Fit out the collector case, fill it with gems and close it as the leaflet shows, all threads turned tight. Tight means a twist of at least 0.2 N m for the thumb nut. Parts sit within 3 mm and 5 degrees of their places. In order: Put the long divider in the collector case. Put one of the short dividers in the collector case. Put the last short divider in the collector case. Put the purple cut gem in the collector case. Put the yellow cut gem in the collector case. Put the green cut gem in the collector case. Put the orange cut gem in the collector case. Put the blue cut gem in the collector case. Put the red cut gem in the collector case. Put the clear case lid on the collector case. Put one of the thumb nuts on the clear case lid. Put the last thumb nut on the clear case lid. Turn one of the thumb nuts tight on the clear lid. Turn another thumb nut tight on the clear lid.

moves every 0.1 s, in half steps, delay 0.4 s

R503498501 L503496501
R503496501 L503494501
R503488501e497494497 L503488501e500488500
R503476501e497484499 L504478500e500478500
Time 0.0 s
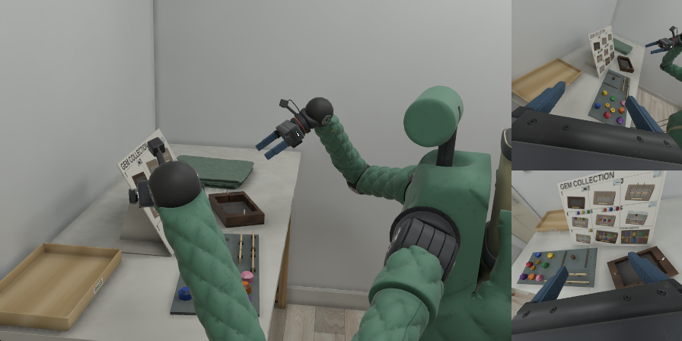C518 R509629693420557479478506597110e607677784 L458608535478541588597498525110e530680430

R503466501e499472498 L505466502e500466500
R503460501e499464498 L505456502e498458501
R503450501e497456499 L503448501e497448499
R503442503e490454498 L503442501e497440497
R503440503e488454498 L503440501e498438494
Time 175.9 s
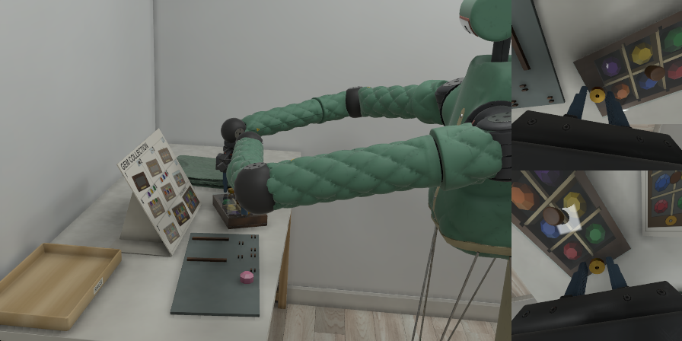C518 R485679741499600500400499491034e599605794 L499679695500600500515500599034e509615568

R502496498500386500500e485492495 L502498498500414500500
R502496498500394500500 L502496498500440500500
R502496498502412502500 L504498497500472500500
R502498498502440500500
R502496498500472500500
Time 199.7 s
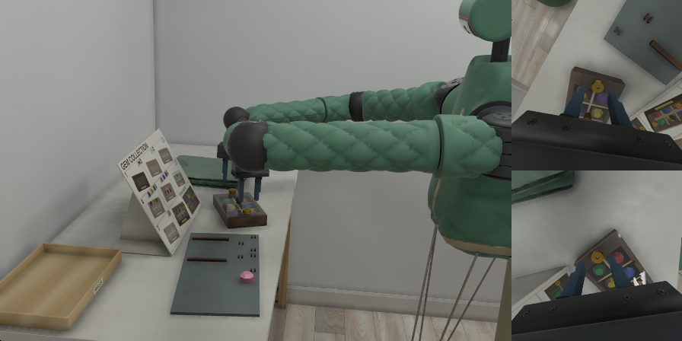C518 R486665744492600503598508482060e606607796 L502665694494600506406496467060e505586565

R512474522504500509500 L525476491507500507500
R509482515503500506500 L517484491505500505500
L509490494
R504494501500500502500
hold
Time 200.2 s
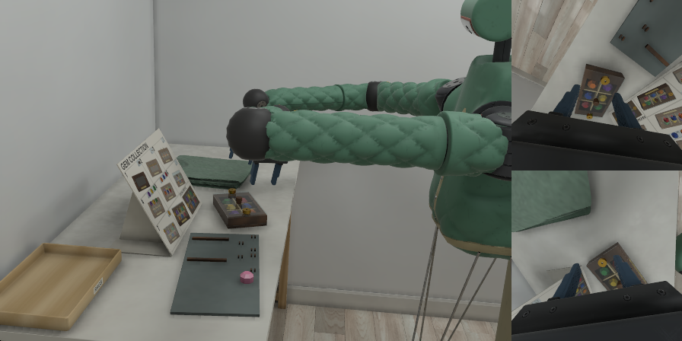C518 R492653754476597509595525483060e620600802 L512653691482597518407489466060e504578557

hold
hold
hold
hold
hold
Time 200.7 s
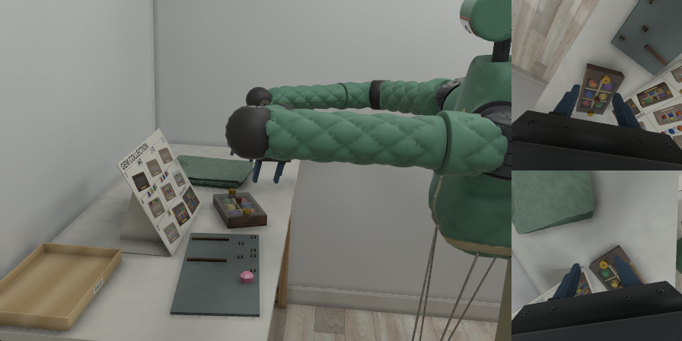C518 R492652755475596509595526483060e621600802 L513652690481596519407488465060e504578556

hold
hold
hold
hold
hold
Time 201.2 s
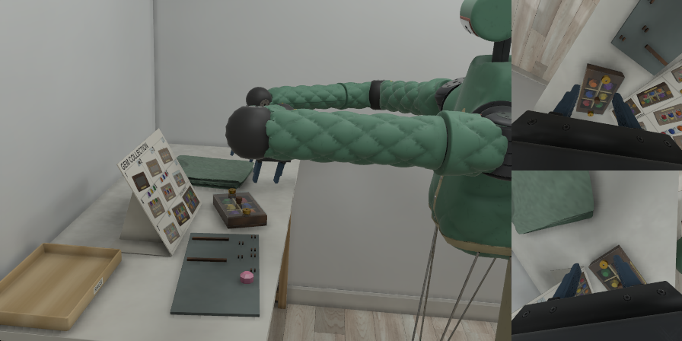C518 R492652755475596509595526483060e621600802 L513652690481596519407489465060e504578556

hold
hold
hold
hold
hold
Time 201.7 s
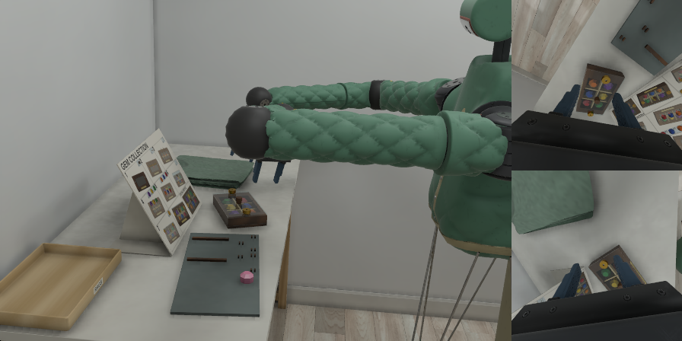C518 R492652755475596509595526483060e621600802 L513652690481596519407489465060e504578556

done
